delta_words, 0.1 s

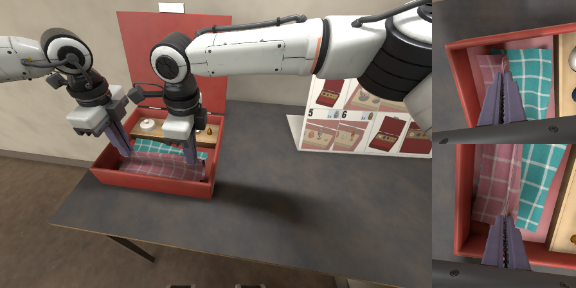R -65 370 282, 0 100 0, 16 0 99, 3. L -252 370 310, 0 100 -1, 15 1 99, 3. Head 0 48. Camera 444, 0 74 67, 100 0 0

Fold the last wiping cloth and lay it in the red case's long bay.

R right 3 down 17 away 16 tipaway 0 close 3 L right 2 down 17 away 17 tipaway 0 open 1
